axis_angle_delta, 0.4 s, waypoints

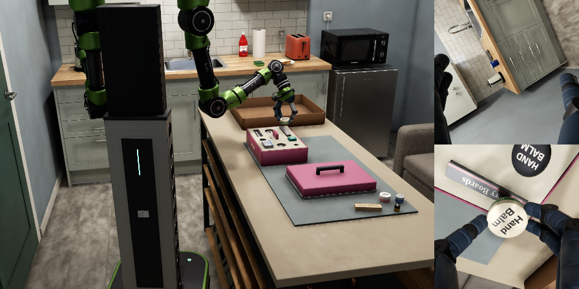R 232 -612 136, 1 -2 -100, 69 73 -1, 42, tips 0 -30 145, 12 28 147, -12 29 146. L 500 350 307, 89 -10 -45, -36 45 -81, 126, tips 0 75 145, 12 -74 147, -12 -74 147. Base. Camera -1789 -431 827, 92 7 -38, 6 -100 -2

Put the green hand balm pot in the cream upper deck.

right position: -2.0 7.0 -2.1; rotation: 0.18 0.08 -0.98 3.4; gripper: 2.7; thumb: 0.0 0.9 -0.2; index: 0.0 -0.7 -0.2; middle: 0.0 -0.6 -0.1
left position: 0.0 0.1 0.0; rotation: -0.41 -0.70 -0.59 0.1
base: 0.0 0.0 0.0
